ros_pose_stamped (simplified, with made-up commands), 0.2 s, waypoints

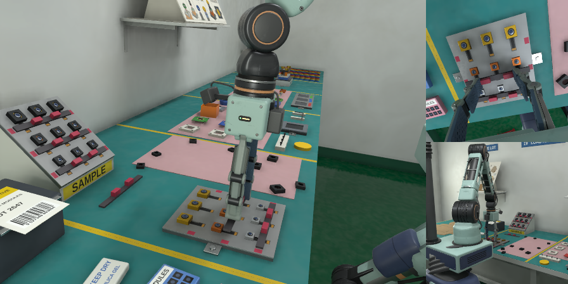R 427 210 45, 0 4 -100, 2 -100 -4, 68. Base. Camera 330 708 330, 28 -90 -34, -94 -32 8
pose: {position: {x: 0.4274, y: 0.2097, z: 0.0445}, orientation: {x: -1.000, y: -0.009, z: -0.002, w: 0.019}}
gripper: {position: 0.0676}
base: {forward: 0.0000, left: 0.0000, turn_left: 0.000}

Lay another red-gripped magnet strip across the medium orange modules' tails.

pose: {position: {x: 0.4274, y: 0.2097, z: 0.0364}, orientation: {x: -1.000, y: -0.009, z: -0.001, w: 0.019}}
gripper: {position: 0.0665}
base: {forward: -0.0001, left: 0.0000, turn_left: 0.000}
